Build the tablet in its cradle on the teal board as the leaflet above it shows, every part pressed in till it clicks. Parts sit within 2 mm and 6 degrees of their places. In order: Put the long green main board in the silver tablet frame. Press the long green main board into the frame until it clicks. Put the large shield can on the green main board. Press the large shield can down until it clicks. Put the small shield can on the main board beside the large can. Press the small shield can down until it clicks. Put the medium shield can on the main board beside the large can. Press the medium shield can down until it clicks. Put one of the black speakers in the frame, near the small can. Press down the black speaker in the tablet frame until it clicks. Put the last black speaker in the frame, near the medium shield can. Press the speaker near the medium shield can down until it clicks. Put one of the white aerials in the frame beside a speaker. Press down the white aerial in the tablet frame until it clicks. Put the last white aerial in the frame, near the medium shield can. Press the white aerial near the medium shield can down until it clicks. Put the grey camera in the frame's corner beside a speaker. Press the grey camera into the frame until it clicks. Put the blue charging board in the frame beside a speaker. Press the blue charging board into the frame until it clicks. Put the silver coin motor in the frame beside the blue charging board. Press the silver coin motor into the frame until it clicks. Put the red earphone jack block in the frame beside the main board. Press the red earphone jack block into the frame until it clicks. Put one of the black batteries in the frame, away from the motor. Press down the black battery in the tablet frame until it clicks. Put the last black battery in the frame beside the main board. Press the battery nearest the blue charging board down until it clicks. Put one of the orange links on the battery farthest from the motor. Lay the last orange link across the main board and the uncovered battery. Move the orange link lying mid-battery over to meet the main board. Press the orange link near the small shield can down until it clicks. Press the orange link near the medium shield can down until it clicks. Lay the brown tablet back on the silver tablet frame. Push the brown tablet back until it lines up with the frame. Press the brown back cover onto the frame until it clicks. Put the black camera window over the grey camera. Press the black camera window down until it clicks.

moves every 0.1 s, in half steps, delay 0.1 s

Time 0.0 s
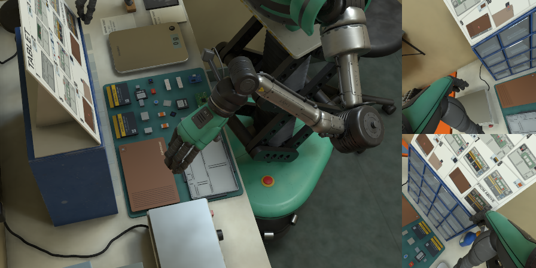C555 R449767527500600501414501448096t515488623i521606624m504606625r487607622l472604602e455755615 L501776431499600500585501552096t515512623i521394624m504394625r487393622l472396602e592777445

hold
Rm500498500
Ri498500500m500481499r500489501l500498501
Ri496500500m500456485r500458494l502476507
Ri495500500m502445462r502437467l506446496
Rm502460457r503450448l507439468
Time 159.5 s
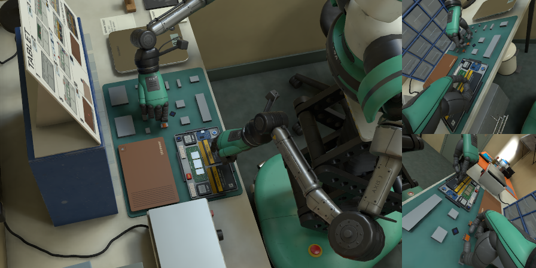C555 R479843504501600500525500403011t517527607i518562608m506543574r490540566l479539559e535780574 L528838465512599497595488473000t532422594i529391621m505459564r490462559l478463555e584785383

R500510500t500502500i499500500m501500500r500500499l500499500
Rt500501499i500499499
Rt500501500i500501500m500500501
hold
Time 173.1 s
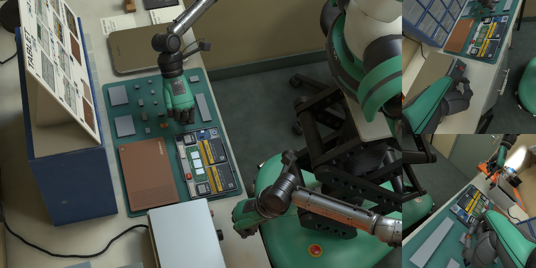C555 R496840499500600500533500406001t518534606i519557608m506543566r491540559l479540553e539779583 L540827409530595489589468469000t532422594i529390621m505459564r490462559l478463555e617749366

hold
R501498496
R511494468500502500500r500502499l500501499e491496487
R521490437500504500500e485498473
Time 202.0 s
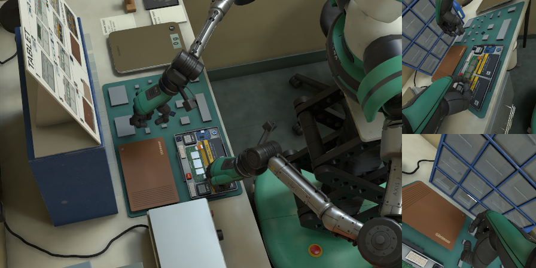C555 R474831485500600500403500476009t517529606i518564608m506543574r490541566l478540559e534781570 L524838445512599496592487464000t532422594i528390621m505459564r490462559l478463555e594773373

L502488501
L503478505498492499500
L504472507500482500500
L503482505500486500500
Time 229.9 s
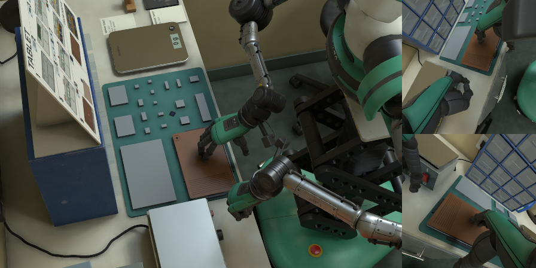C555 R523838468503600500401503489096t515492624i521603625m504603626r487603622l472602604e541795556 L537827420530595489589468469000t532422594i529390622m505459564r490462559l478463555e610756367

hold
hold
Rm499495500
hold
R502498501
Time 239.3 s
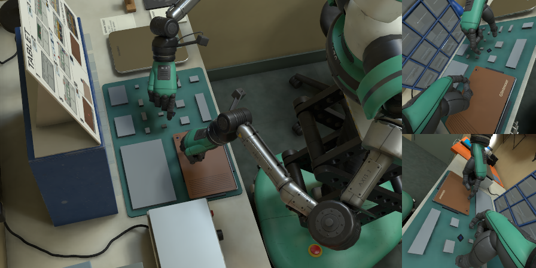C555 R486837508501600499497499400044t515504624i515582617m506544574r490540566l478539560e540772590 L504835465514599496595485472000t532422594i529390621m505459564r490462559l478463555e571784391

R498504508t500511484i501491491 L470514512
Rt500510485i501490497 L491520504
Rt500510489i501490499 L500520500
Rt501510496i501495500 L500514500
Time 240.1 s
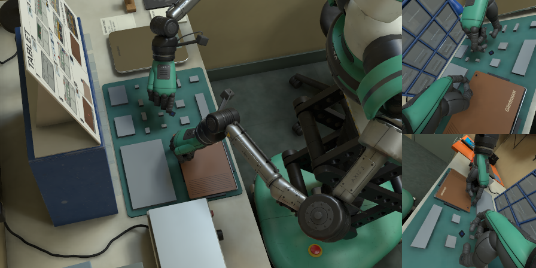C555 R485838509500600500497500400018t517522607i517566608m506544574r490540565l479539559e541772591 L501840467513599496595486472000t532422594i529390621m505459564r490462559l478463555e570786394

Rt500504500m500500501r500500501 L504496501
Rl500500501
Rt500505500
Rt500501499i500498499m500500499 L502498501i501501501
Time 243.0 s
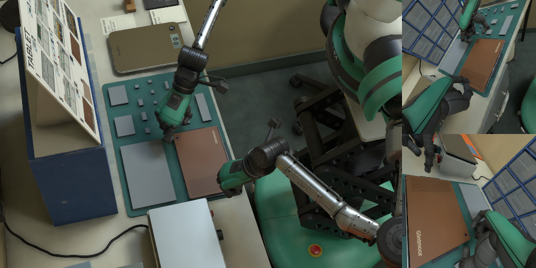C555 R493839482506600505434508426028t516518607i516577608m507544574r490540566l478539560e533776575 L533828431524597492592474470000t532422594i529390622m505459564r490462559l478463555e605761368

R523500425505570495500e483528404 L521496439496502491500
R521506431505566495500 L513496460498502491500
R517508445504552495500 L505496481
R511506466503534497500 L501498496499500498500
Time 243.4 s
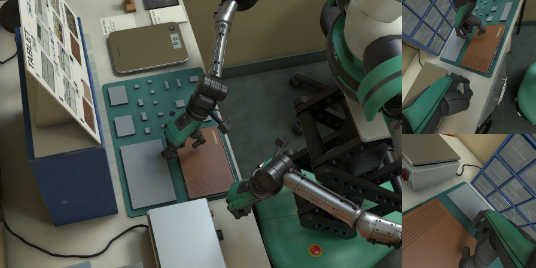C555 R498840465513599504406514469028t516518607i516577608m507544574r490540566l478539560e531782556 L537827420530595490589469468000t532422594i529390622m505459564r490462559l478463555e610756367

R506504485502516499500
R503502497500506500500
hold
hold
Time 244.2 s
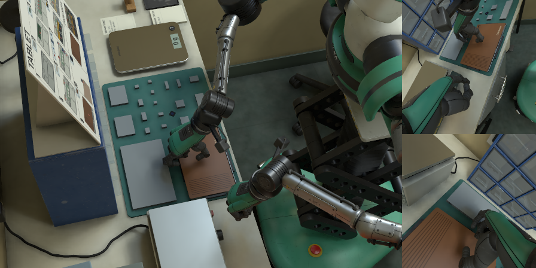C555 R499843464514599504404514476028t516518607i516577608m507544574r490540566l478539560e532784552 L537827420530595489589468469000t532422594i529390622m505459564r490462559l478463555e610756367

R504506501
R508502502
R507500504
R506500502
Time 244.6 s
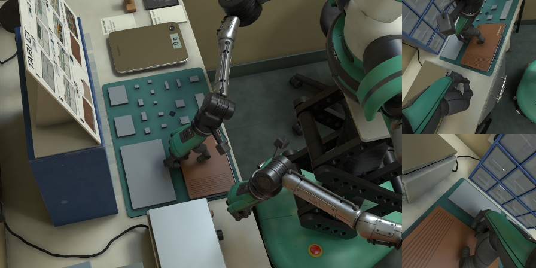C555 R500844464514599503404514476028t516518607i516578608m507544574r490540566l478539560e532784553 L537827420530595490589468469000t532422594i529390622m505459564r490462559l478463555e610756367

R506498502i499497499
R504496501
R504494501
R504494501i500495499
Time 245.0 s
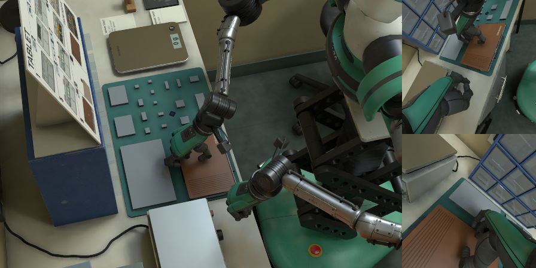C555 R500843464514599504404514476029t516518607i516579608m507544574r490540566l478539560e532784553 L537827420531595490589468469000t532422594i529390622m505459564r490462559l478463555e610756367

R504496501
R504498501i500496499
R506498502
hold
Ri501495499
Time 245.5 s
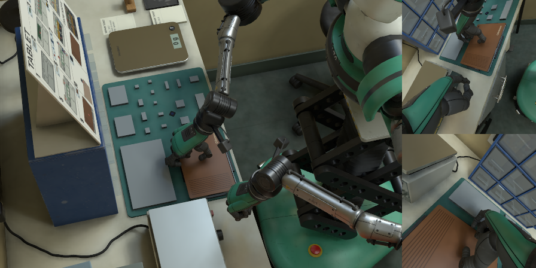C555 R501843464514599504404514476029t516518607i516579608m507544574r490540566l478539560e532784553 L536827420531595490589468469000t532422594i529390622m505459564r490462559l478463555e610756367

Ri501494499
hold
Ri501493498
hold
Ri500492498
R502498501
R502496501i501492498
R504496501i501492498
Ri501492497
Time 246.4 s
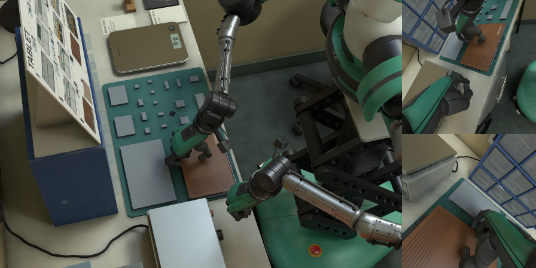C555 R500842464514599504404514476028t516518607i516577608m507544574r490540566l478539560e532784553 L537827420531595490589468469000t532422594i529390622m505459564r490462559l478463555e610756367

hold
hold
R506496502
hold
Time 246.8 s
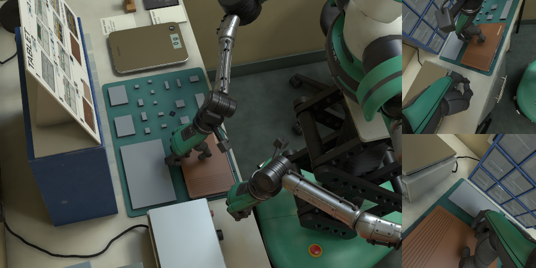C555 R500842464514599504404514476028t516518607i516577607m507544574r490540566l478539560e532784553 L536827420531595490589468469000t532422594i529390622m505459564r490462559l478463555e610756367

R506496502i501492498
R506496502
hold
hold
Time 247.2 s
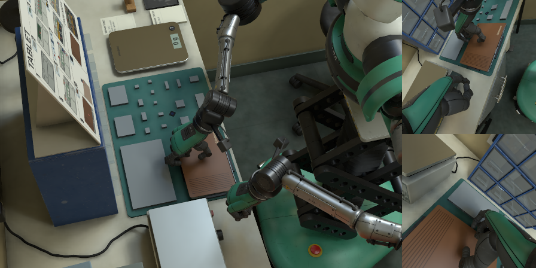C555 R500842464514599504404514476028t516518607i516577608m507544574r490540566l478539560e532784553 L536827420531595490589468469000t532422594i529390622m505459564r490462559l478463555e610756367

hold
R506496502i501491497
R506494502
R506492502
R506492502
hold
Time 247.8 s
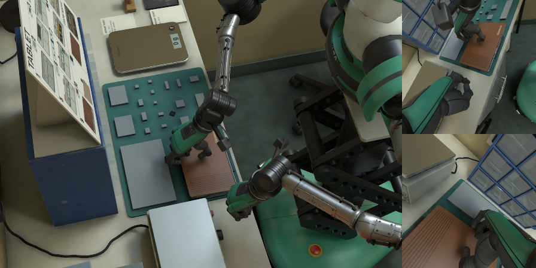C555 R500840464514599503404514476027t516518607i516576607m507544574r490540566l478539560e532783553 L536827420531595490589468469000t532422594i529390622m505459564r490462559l478463555e610756367

hold
Ri501492498
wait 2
R506504502
R504510501
R504514499i500493499
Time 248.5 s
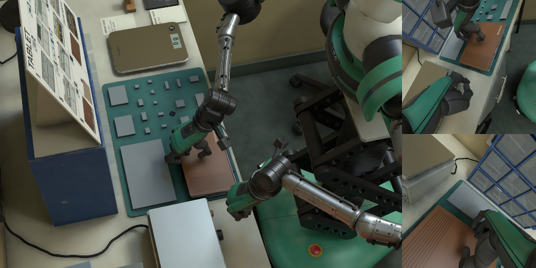C555 R500841464514599503404514476027t516518607i516576607m507544574r490540566l478539560e532784553 L536827420531595490589468469000t532422594i529390622m505459564r490462559l478463555e610756367

R502512499e499498498
R502508501
R500504500
R498502499i500495498
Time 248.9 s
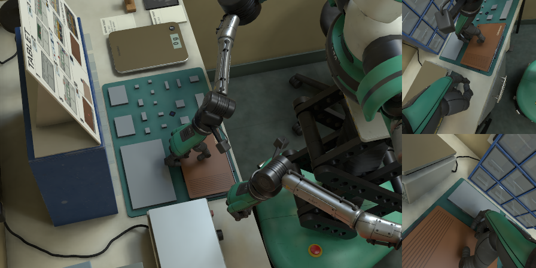C555 R499843464514599504404514476027t516518607i516574608m507544574r490540566l478539560e532783553 L537827420531595490589468469000t532422594i529390622m505459564r490462559l478463555e610756367

R496500499
R499492498501498496500i500497499
R502486499502498492500i499499499
R510488501502500492500i499500500
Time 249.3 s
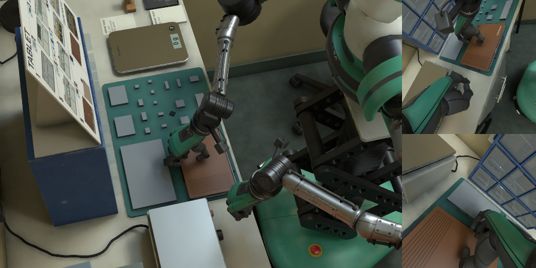C555 R499842464516599504404516475025t516518607i517571606m507544574r490540566l478539560e531783552 L537827420530595489589468469000t532422594i529390622m505459564r490462559l478463555e610756367

R515496504502502492500i499504501
R511504505i499505501
R503510503
R500512500
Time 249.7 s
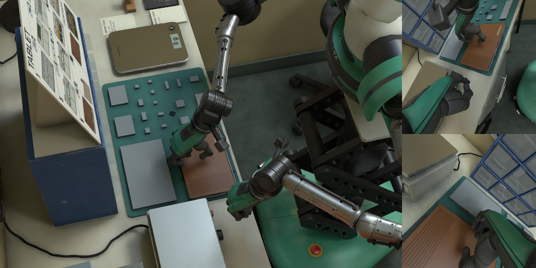C555 R501842464520598505405521476027t516518607i516575607m507544574r490540566l478539560e532783552 L537827420530595489589468469000t532422594i529390622m505459564r490462559l478463555e610756367

R500512500
R500512500
Ri499503502
Ri499504503
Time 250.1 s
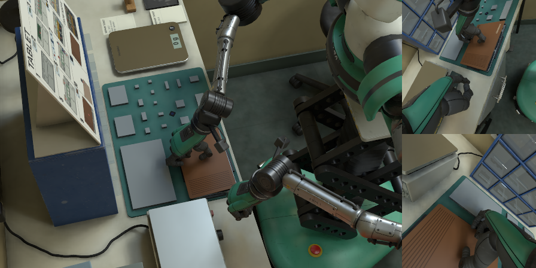C555 R501843464519598505405520476026t516518607i517574605m507544574r490540566l478539560e532783552 L537827420530595489589468469000t532422594i529390622m505459564r490462559l478463555e610756367

hold
Ri499505504
R506510502i499506504
R508510502i499506504
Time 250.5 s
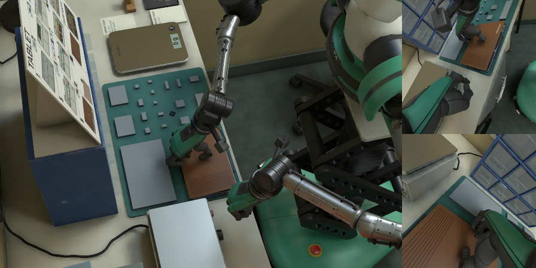C555 R501843464519598505405519476026t516518607i517574606m507544574r490540566l478539560e532783552 L537827420530595489589468469000t532422594i529390622m505459564r490462559l478463555e610756367

R510510503i499506504
R510512503503498497500i499506504
R512514503
R512514503
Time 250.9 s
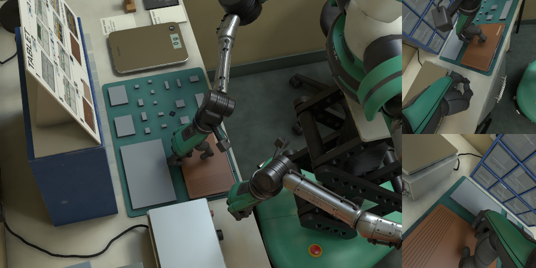C555 R502842464518598505405519476028t516518607i516577607m507544574r490540566l478539560e532784553 L537827420530595489589468469000t532422594i529390622m505459564r490462559l478463555e610756367

hold
Ri499502503
Ri499501504
Ri499500504
hold
R501514502i500499503
R498510501
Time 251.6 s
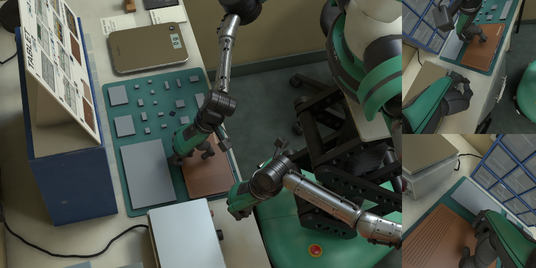C555 R502842464518598505405519476028t516518607i516578608m507544574r490540566l478539560e532784553 L537827420530595489589468469000t532422594i529390622m505459564r490462559l478463555e610756367

R496502501503500490500
R496494501504500487500
R496492499506500479500 L500500500
R494494498507500473500i499501500
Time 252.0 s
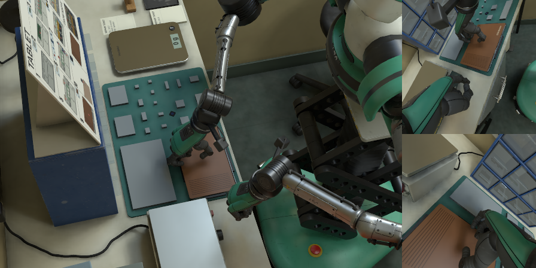C555 R502841464524597506406525476028t516518607i516576610m507544574r490540566l478539560e531783550 L537827420530595489589468469000t532422594i529390622m505459564r490462559l478463555e610756367

R496502499505500481500i500501499
R498510499i500501499
R500514500i500502499
R502514501
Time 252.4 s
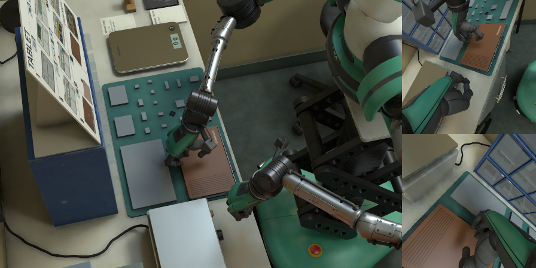C555 R501841464535593509409536477027t516518607i516575608m507544574r490540566l478539560e531782548 L537827420530595489589468469000t532422594i529390622m505459564r490462559l478463555e610756367

R506512502
R510510503i499504502
R510510503i499504502
R510510503
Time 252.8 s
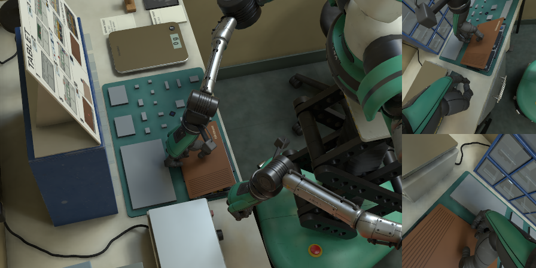C555 R501841464534594508409535477027t516518607i516576606m507544574r490540566l478539560e531782548 L537827420530595489589468469000t532422594i529390622m505459564r490462559l478463555e610756367

R510510503i499503503
hold
hold
Ri499502503
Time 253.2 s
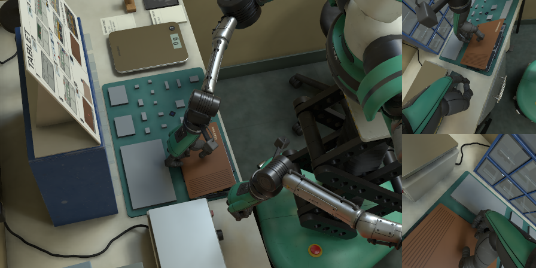C555 R502841464533594508409535477028t516518607i516577607m507544574r490540566l478539560e531783549 L537827420530595489589468469000t532422594i529390622m505459564r490462559l478463555e610756367

hold
R510512503i499501503
R512512503e499498502
R512512503
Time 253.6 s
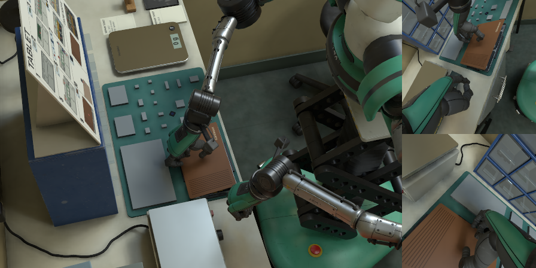C555 R502841464533594508409534477028t516518607i516578607m507544574r490540566l478539560e531782549 L537827420530595489589468469000t532422594i529390622m505459564r490462559l478463555e610756367

R513512504
Ri500499503
Ri500498503
hold
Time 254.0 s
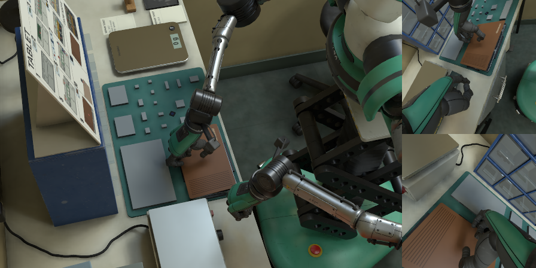C555 R503841464533594508409534477029t516518607i516578608m507544574r490540566l478539560e531782549 L537827420530595489589468469000t532422594i529390622m505459564r490462559l478463555e610756367

Ri500498502
hold
R507514504
hold
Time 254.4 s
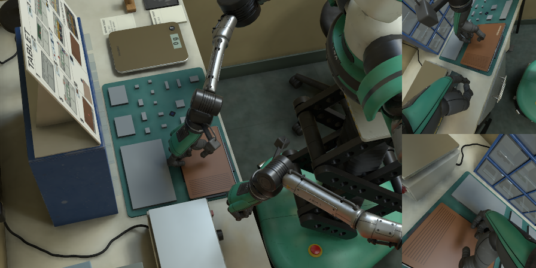C555 R503841464533594508409534477028t516518607i516576608m507544574r490540566l478539560e531782549 L537827420530595489589468469000t532422594i529390622m505459564r490462559l478463555e610756367

hold
R501510502i500500501
R498506501 L500502508499498502500
R496500501 L496504536502488509500
R493492509 L492506568504480516500
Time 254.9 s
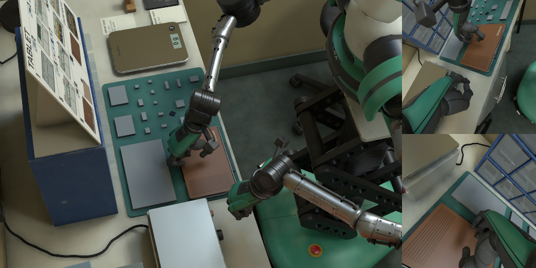C555 R502841464534594509409535477027t516518607i516575608m507544574r490540566l478539560e531782549 L536828423528595491591470472000t532422594i529390622m505459564r490462559l478463555e609757367

R486490536 L480508588505474520500
R481492563i500501499 L465512590504474522500
R480500573 L446516576502474521500e432566529
R482504566 L433522556502474521500
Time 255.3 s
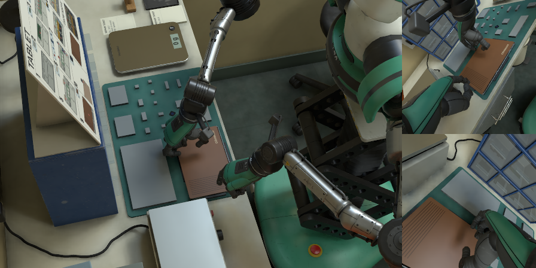C555 R498840477535593509409536477027t516518607i516576608m507544574r490540566l478539560e531781558 L527831443513599499599487491000t532422594i529390622m505459564r490462559l478463555e597769371

R489510539i500500499 L421526532500472521500
R497516512 L422530514500472521500
R500514500 L436532505498474522500
R502512499 L456530500499476520500
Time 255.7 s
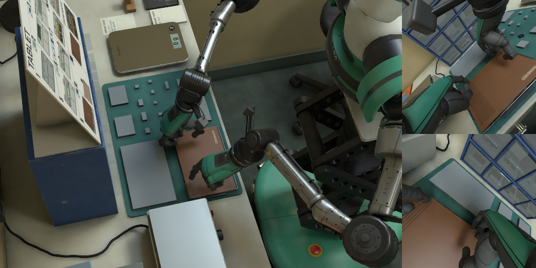C555 R497841480534594509409535477026t516518607i517574606m507544574r490540566l478539560e532781562 L511837446498600500599502511000t532422594i529390622m505459564r490462559l478463555e588780379

R506510500 L478520498499486512500
R510508501i499503502
Ri499503503
Ri499503503 L501500498
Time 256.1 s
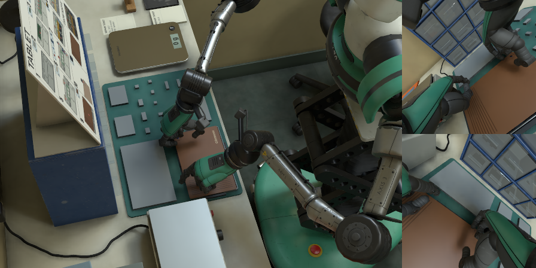C555 R497841480534594508409535477027t516518607i516576606m507544574r490540566l478539560e532782563 L509839446495600500599505515000t532422594i529390622m505459564r490462559l478463555e587783381

Ri499503503
Ri499503503 L500500500
Ri499502503 L500502500
R502512501i499502504 L500510500
Ri499503504 L500518500
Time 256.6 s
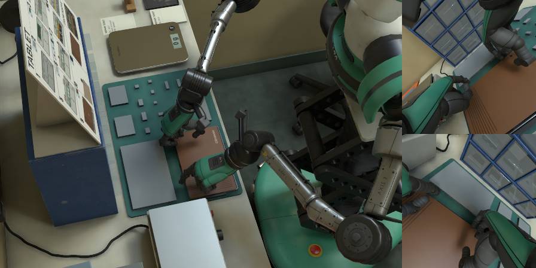C555 R497841480533594508409534477027t516518607i516576607m507544574r490540566l478539560e532782563 L510839446495600499599505515000t532422594i529390622m505459564r490462559l478463555e587783381

R501512498 L500518500
L498512499
Ri499506503
L500502500
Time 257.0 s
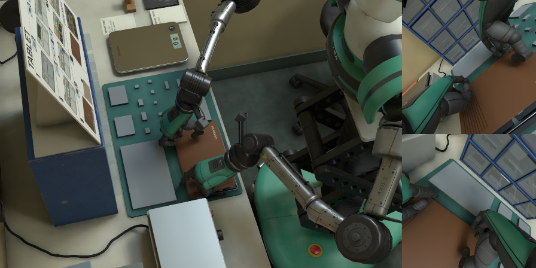C555 R497841480534594508409535477026t516518607i516574607m507544574r490540566l478539560e532782562 L510842446495600499599505515000t532422594i529390622m505459564r490462559l478463555e588784381

Ri499507503
Ri499508503
hold
Ri499508503 L502500501
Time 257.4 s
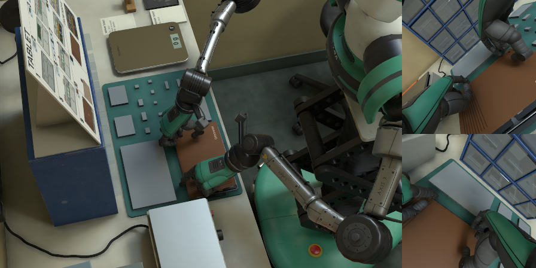C555 R497841480534594508409535477026t516518607i516574607m507544574r490540566l478539560e532782562 L510842446495600499599505515000t532422594i529390622m505459564r490462559l478463555e588784381

R502512501i499509503 L504500501
L504500499
L504502499i500499499
Ri498510503 L504502501
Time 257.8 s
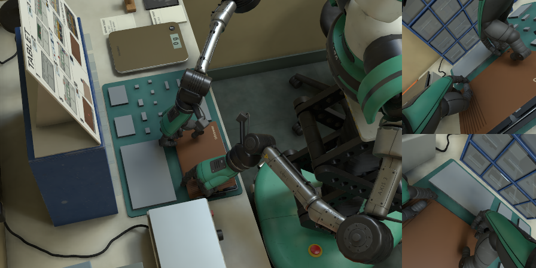C555 R497841480534594508409535477026t516518607i516574607m507544574r490540566l478539560e532782562 L511842446495600499599505515000t532422594i529389621m505459564r490462559l478463555e588784381

hold
Ri498511503 Li499502501
L500500500i499503501
hold
Li500504501
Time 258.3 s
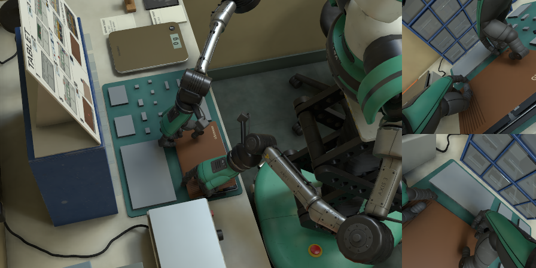C555 R497841480533594508409534477028t516518607i516577607m507544574r490540566l478539560e532782562 L511842446495600499599505515000t532422594i529388620m505459564r490462559l478463555e588785381

hold
Li500504502
Ri499508504
Ri499507504 Li500504502
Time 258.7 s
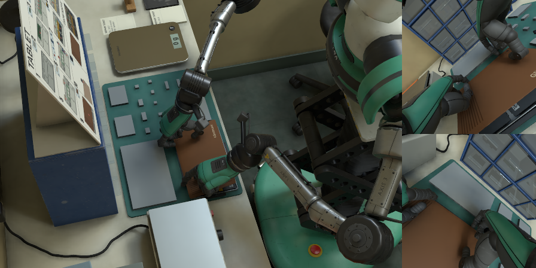C555 R497841480533594508409534477028t516518607i516578607m507544574r490540566l478539560e532782562 L511842446495600499599505515000t532422594i529389621m505459564r490462559l478463555e588785381

Li500505502
Ri499506504 L502500501t500501500
R505512504
R507512504 L504500501
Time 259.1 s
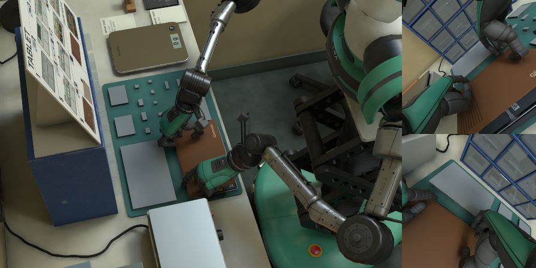C555 R497841480533594508409534477028t516518607i516578608m507544574r490540566l478539560e532781562 L511842446495600499599505515000t532422594i529389621m505459564r490462559l478463555e588784381

R507512504i499506503 L504500501500500500500i500505502
R507512504i499505503 Lt501500501i500506502
R507510504
R507510504i499504503
R507508504i499503503 Li499507502
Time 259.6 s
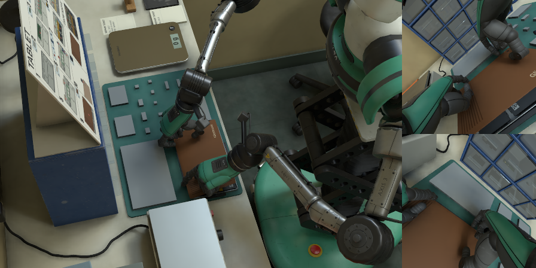C555 R497841480533594508409534477029t516518607i516579608m507544574r490540566l478539560e532781562 L511842446495600499599505515000t533422595i529388621m505459564r490462559l478463555e589785381

R507506504i499502503 L504502501500500500500t499500500
Ri499501502 Li499508502
R505506504i499500502
R505504504i499499501
